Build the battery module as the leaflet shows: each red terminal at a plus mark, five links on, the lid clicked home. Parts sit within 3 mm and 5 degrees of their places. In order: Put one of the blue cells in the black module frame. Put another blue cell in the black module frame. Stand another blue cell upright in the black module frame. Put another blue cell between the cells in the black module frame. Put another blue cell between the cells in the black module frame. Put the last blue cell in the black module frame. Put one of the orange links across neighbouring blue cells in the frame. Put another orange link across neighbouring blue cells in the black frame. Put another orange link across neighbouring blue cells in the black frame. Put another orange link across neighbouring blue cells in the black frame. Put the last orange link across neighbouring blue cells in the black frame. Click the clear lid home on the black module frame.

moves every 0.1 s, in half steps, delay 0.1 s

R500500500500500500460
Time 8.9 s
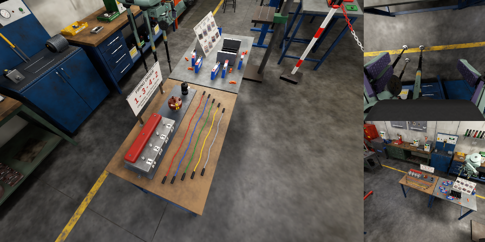C555 R462666670500600500454500411120e506649735

R509512497500492500460
R523532492500480500460
R539542484500464500460
R551540477500454500460
R556532478500452500460
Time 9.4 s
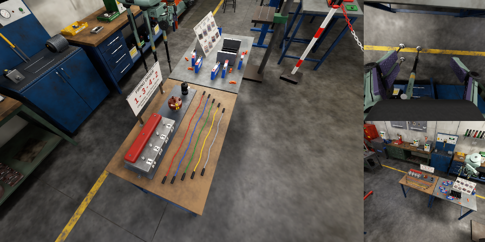C555 R468673667500600500472500404095e507650738

R556524478500456500460
R546520481498466501464
R533518486497478499500
R521512493499488498500
hold
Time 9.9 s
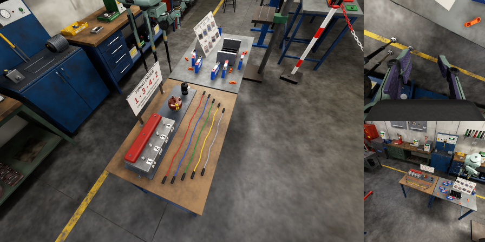C555 R481679662500600500503500400050e507651742

R500500500
R500500500500500500500
R500500500
B501499498
B505497493
B510493486
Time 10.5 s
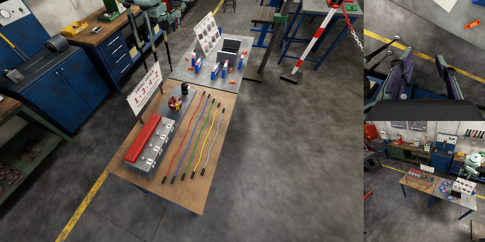C555 R481679662500600500504500400046e507651742

B515490479
B520486472
B524483464
B529480458
B532477452
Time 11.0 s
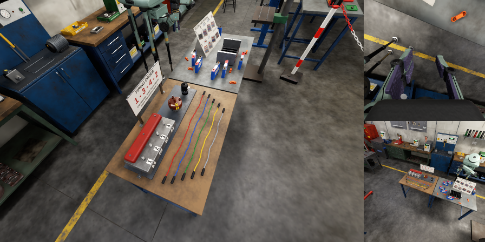C555 R477679647500600500496500400046e510651721

B536473447
B539471442
B542469437
B545466433
B547464430
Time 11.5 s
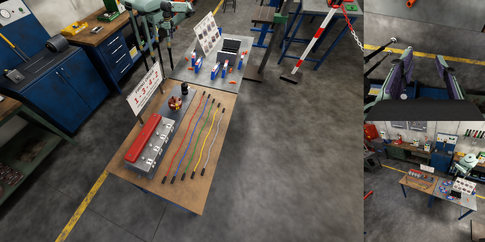C555 R461679608500600500477500403046e508651672

B550462426
B551461423
B552460421
B552459420
B553459420
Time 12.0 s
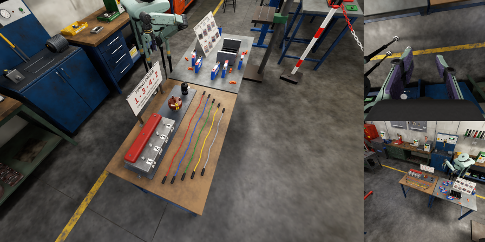C555 R427679561500600500450500413046e488651608

B554459419
B554459419
B552460422
B552460422
B549462426
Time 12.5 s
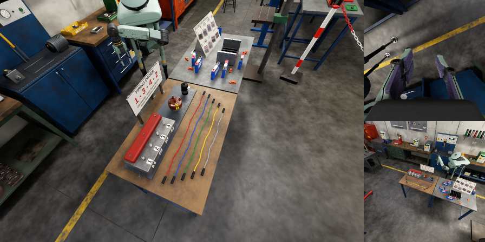C555 R370679520500600500424500435046e449651549

B547464429
B546465431
B543468436
B540471440
B536474446
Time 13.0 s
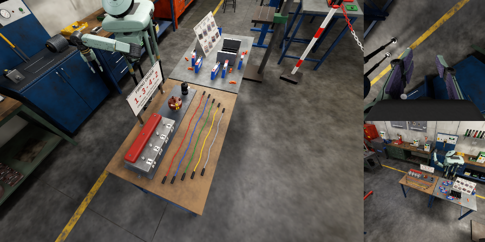C555 R317679502500600500410501457046e401651509

B532476452
B528479459
B525483464
B520487471
B515490478
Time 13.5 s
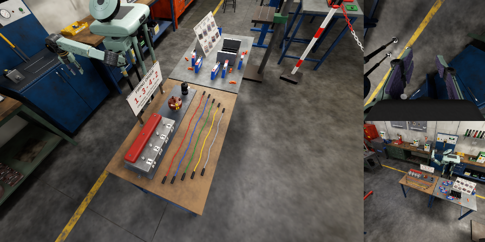C555 R280679498501600500404501473046e364651491

B510493485
B505496492
hold
hold
hold
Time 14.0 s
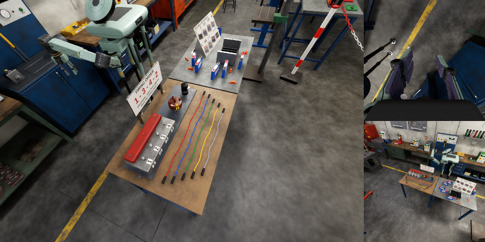C555 R270679498500600500402500478046e354651487

hold
hold
hold
B503499501
B506497503
B509496504
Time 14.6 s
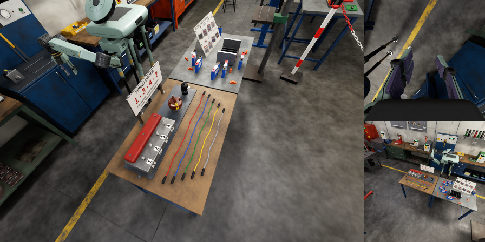C555 R270679498500600500402500478046e354651487

B512495505
B516493506
B519492508
B522491509
B524490510
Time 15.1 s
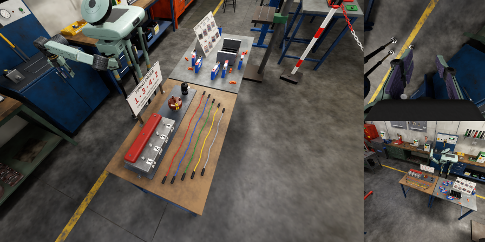C555 R267679489500600500403500476046e351651480

B527488511
B530487512
B534486514
B536485515
B538484516
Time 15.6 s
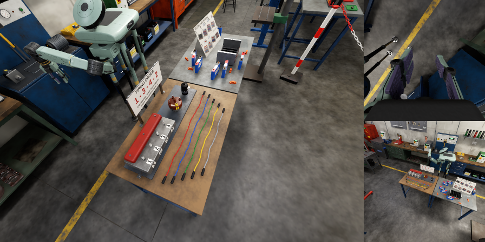C555 R262679471500600500404500471046e347651467

B541483517
B544482518
B547481519
B548480520
B550479521
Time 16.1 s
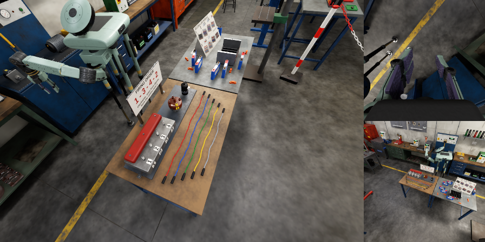C555 R257679448500600500406500465046e341651448

B554478522
B556478523
B557477523
B559476524
B560475525
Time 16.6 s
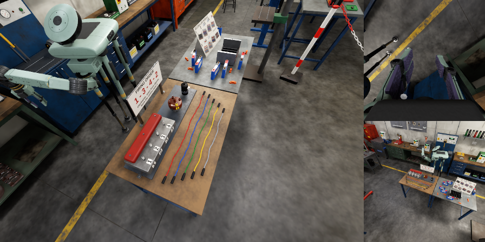C555 R251679412500600500410500457046e335651422

B562475525
B563475526
B565474527
B566473527
B568473527
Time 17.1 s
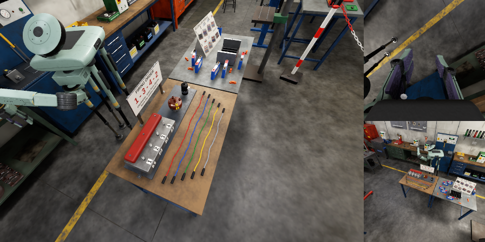C555 R249679373500600500415500448046e331651392

B569472528
B570472529
B568473528
B570472529
B570472529
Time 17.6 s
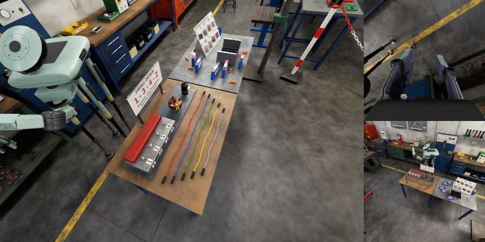C555 R250679331500600500421500439046e331651359

B571471529
B570472529
B571472529
B571472529
B569472528
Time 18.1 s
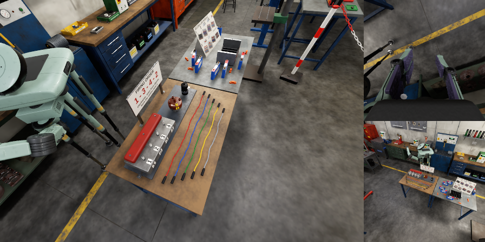C555 R257679288500600500428500431046e334651325

B569472528
B567472528
B569472529
B568473528
B567473527
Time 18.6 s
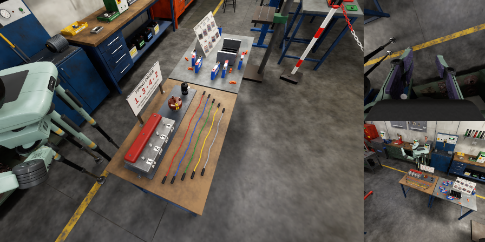C555 R266679251500600500435500424046e340651292

B564474526
B563475526
B563475526
B561475525
B559475524
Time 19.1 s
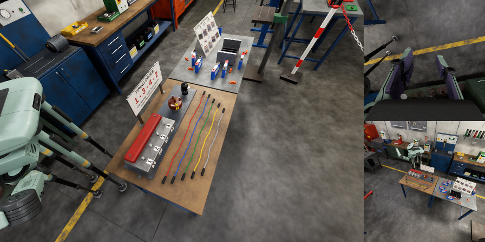C555 R282679210500600500444500417046e350651262

B557477523
B555478523
B554478522
B551479521
B548480520
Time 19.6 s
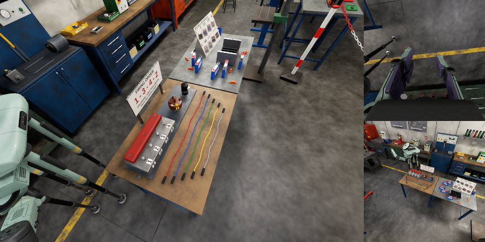C555 R296679182500600500451500413046e360651236

B546481519
B544482518
B542483517
B539484516
B536485515
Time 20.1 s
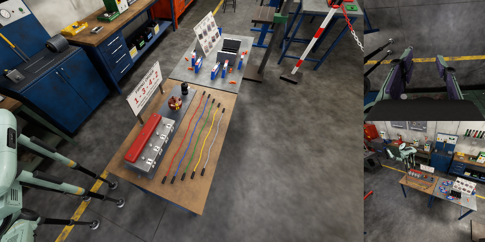C555 R310679158500600500457500410046e370651217

B534486514
B530487513
B528488512
B525489510
B522491509
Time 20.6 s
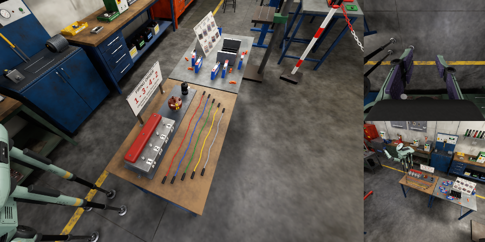C555 R322679141500600500462500407046e379651203

B518492507
B515494506
B512495505
B510496504
B506497503
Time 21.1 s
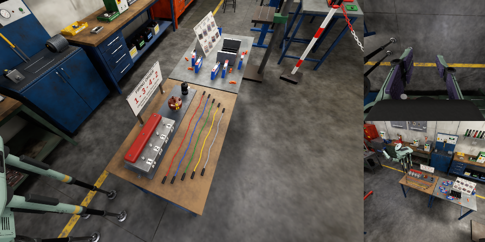C555 R328679132500600500464500407046e383651196

hold
hold
hold
hold
hold
hold
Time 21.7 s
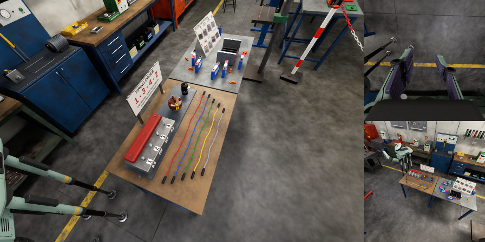C555 R329679132500600500465500406046e384651195

B503499502
B507498505
B511498508
B514497509
B517496511
B520495514
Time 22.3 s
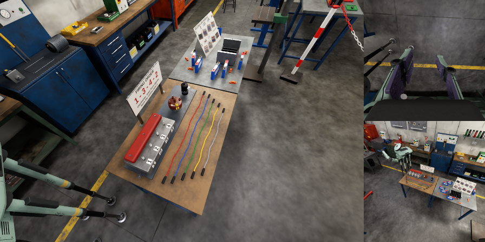C555 R332679129500600500466500406046e387651193

B523495516
B526495518
B529494520
B533493523
B536492525
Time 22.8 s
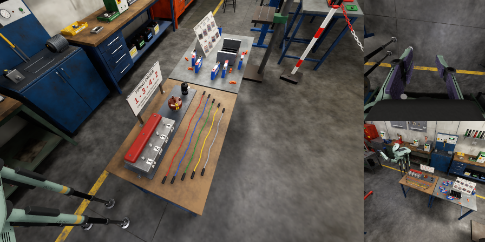C555 R348679121500600500473500404046e398651189

B539492527
B542491529
B544491530
B547490533
B550490535
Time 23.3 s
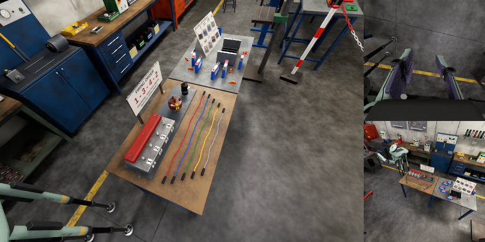C555 R374679110500600500483500401046e416651182

B552490535
B554489537
B556488539
B559488541
B561488541
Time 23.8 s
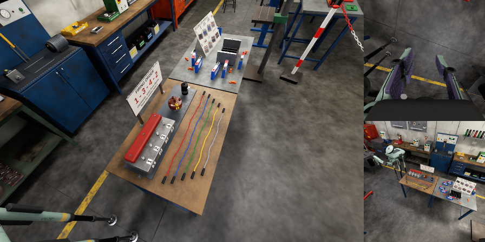C555 R409679099500600500497500400046e441651177

B563488543
B564488544
B565488545
B567487546
B569487547
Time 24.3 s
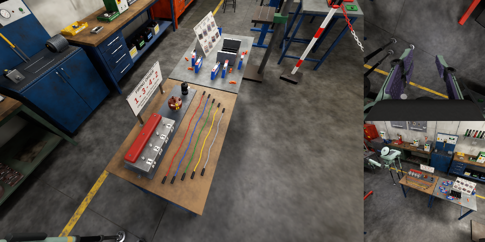C555 R453679093500600500514500401046e472651175

B570486548
B572486550
B571487549
B574487551
B574486551
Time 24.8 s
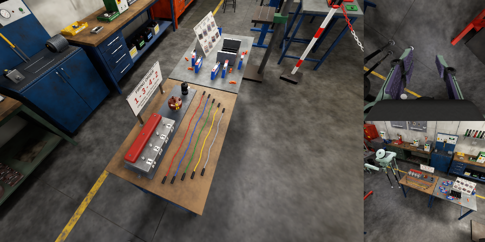C555 R503679094500600500532500405046e506651178

B573486550
B574486551
B574486551
B574486551
B574486551
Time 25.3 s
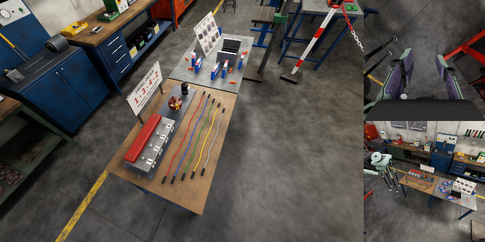C555 R554679106500600500550500413046e540651189

B575486552
B574486551
B573486550
B573486550
B571486549
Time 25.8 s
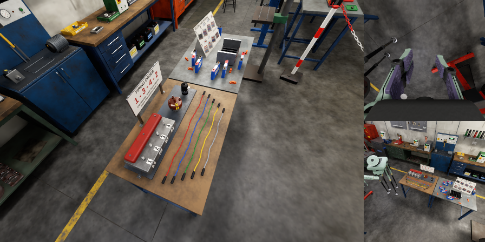C555 R601679128500600500566500424046e571651206

B571487548
B570487548
B568487547
B566487546
B565487544
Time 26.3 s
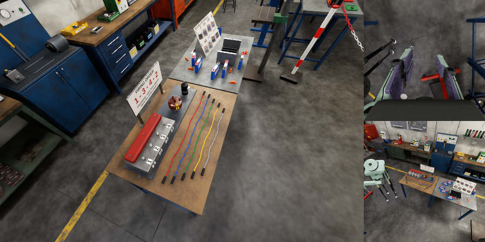C555 R637679153500600500577500436046e598651228

B563488543
B561488542
B559488541
B557488540
B555489538
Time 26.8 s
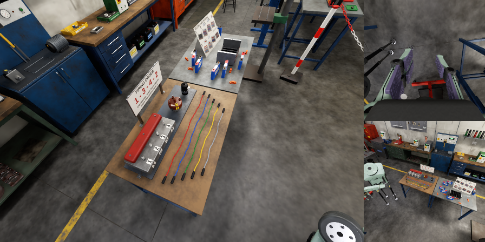C555 R672679187500600500587500451046e617651251

B552490536
B550490534
B548490533
B545491531
B542491529
